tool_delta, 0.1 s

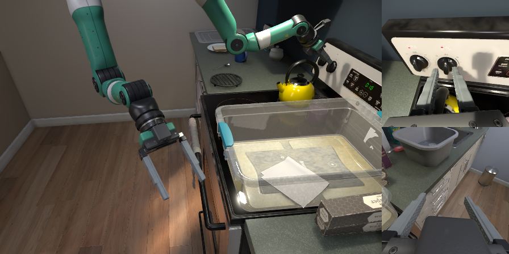R -29 411 387, 46 54 -71, -84 0 -55, 80. L 574 402 1087, 71 66 25, 29 5 -96, 28. Base. Camera 1522, -2 56 83, 100 3 0

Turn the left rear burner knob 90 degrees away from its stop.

R500500500 L502500522500501500500 B500500500
